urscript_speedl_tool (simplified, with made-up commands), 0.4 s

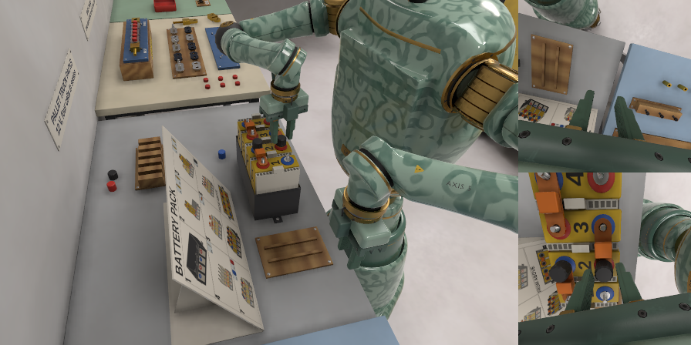R 64 573 762, 0 100 0, 90 0 43, 33. L 168 557 388, 0 100 0, 24 0 -97, 32. Base. Camera 772, 1 68 74, 100 -1 0

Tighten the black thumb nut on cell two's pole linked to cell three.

right: speedl(in_tool([-0.002, -0.001, -0.001, 0.00, -0.01, -2.24]), a=5)
right: rq_move(178)
left: speedl(in_tool([0.000, 0.000, 0.000, 0.00, 0.00, 0.00]), a=5)
left: rq_move(181)
set_base([0.000, 0.000, 0.000])
